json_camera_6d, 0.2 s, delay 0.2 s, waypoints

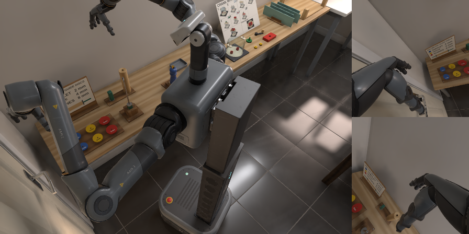R -339 -408 1142, 2 62 79, -84 -42 35, 96, tips 17 -13 122, 29 106 123, 6 107 125, -18 107 121. L -470 12 830, 2 62 79, 84 42 -35, 96, tips 17 13 122, 29 -106 123, 6 -100 125, -18 -104 122. Base. Camera 1974, -2 -62 -78
{"right": {"position": [-0.339, -0.408, 1.142], "rotation": [-0.542, 0.666, -0.513, -0.840, -0.417, 0.347], "gripper": 0.096, "thumb": [0.017, -0.013, 0.122], "index": [0.029, 0.106, 0.123], "middle": [0.006, 0.107, 0.125], "ring": [-0.018, 0.107, 0.121]}, "left": {"position": [-0.470, 0.012, 0.830], "rotation": [0.542, -0.666, 0.513, 0.840, 0.417, -0.348], "gripper": 0.096, "thumb": [0.017, 0.013, 0.122], "index": [0.029, -0.106, 0.123], "middle": [0.006, -0.100, 0.125], "ring": [-0.018, -0.104, 0.122]}, "base": [0.000, 0.000, 0.000]}

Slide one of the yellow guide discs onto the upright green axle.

{"right": {"position": [-0.338, -0.407, 1.142], "rotation": [-0.542, 0.666, -0.513, -0.840, -0.417, 0.347], "gripper": 0.096, "thumb": [0.017, -0.013, 0.122], "index": [0.029, 0.106, 0.124], "middle": [0.006, 0.107, 0.125], "ring": [-0.018, 0.107, 0.121]}, "left": {"position": [-0.470, 0.011, 0.830], "rotation": [0.543, -0.666, 0.513, 0.840, 0.417, -0.348], "gripper": 0.071, "thumb": [0.017, 0.013, 0.122], "index": [0.029, -0.106, 0.123], "middle": [0.006, -0.044, 0.079], "ring": [-0.013, -0.039, 0.071]}, "base": [0.000, 0.000, 0.000]}
